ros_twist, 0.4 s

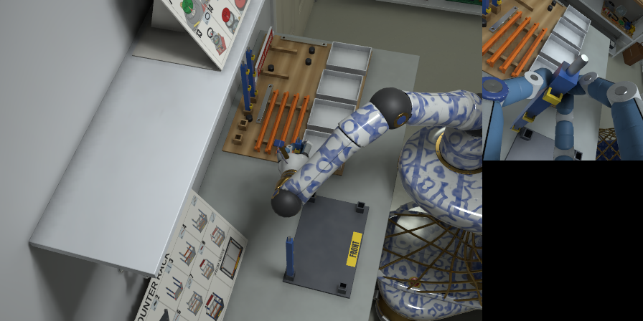R 497 159 281, 7 -91 -41, -100 -8 1, 9, tips 0 -19 146, 7 6 143, -6 6 143. Base. Camera 287 1074 1684, 21 -50 -84, -96 -28 -8

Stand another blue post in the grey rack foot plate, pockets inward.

twist: {linear: {x: -0.012, y: 0.001, z: -0.023}, angular: {x: -0.01, y: 0.00, z: -0.01}}
gripper: {position: 0.000}
thumb: {thumb_x: 0.000, thumb_y: 0.000, thumb_z: 0.000}
index: {index_x: 0.000, index_y: 0.000, index_z: 0.000}
middle: {middle_x: 0.000, middle_y: 0.000, middle_z: 0.000}
cmd_vel: {linear: {x: 0.000, y: 0.000}, angular: {z: 0.000}}
